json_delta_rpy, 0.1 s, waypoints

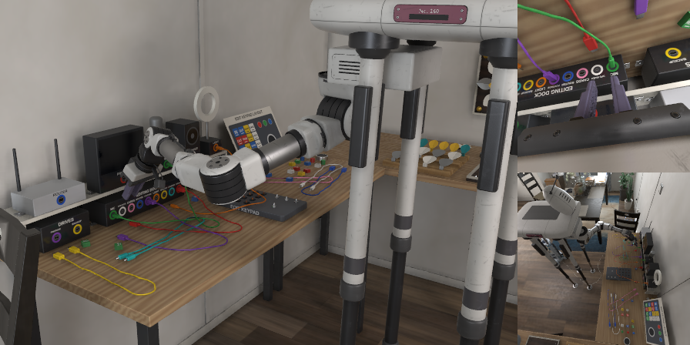R 830 174 109, 57 -1 -82, 1 100 -1, 23. Base. Camera -345 1243 665, 53 -79 -30, -83 -56 1

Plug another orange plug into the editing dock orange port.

{"arm": {"position": {"x": -4.2, "y": -101.8, "z": 24.7}, "rotation": {"roll": -0.1, "pitch": 0.0, "yaw": 0.2}, "grip": 0.26}, "base": {"forward": -0.1, "left": -0.1, "turn_left": 0.0}}
